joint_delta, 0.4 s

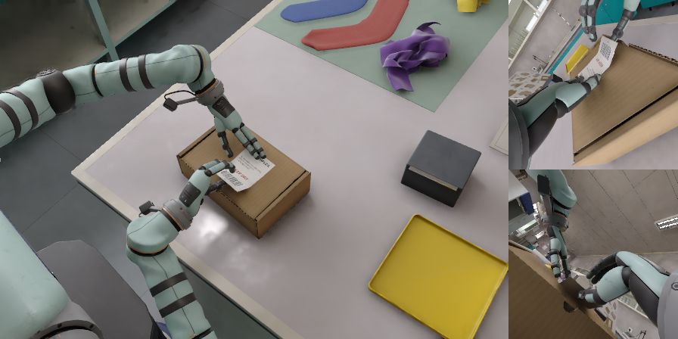R joints 26 14 -58 116 -40 -88 95, 456 -6 109, 86 -2 -51, 51 -1 86, 23, tips 13 19 105, 18 55 105, 3 55 105. L joints 61 37 -44 78 110 -80 -20, 550 77 55, 2 -4 -100, -14 99 -4, 41, tips 58 -73 72, 29 -123 78, 19 -131 81. Torso joints 249. Base. Camera 140 -480 924, 37 44 -82, 71 -70 -6

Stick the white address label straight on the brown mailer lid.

R498498500506504496494483t500507498i500500501m500500500 L511494484486487491517485t500500500i499500501m481516517 B500500500
